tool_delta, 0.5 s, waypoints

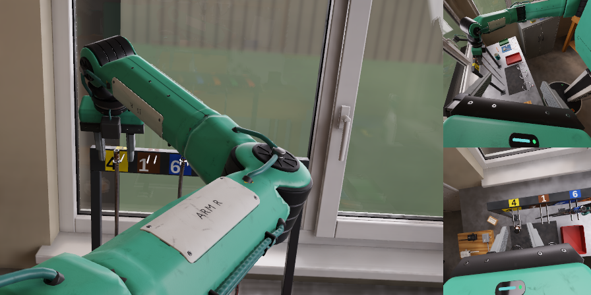R -179 318 882, -3 91 42, 100 0 7, 42. L -515 131 644, 82 56 -4, -30 36 -88, 110. Camera 1656, 2 31 95, 100 -7 0

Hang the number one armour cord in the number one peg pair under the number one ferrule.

R499500501500500500460 L500500500500500500500
